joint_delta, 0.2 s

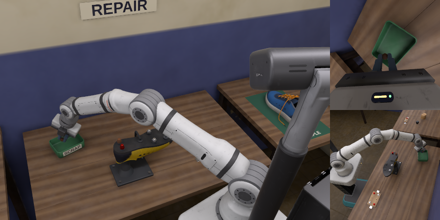R joints -26 64 55 0 38 -104, 780 355 75, 34 17 -92, -70 -61 -37, 15. Torso joints 497. Base. Camera -260 609 1057, 61 -48 -63, -58 -81 6

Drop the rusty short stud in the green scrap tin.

R500516496500488500485 B500500500
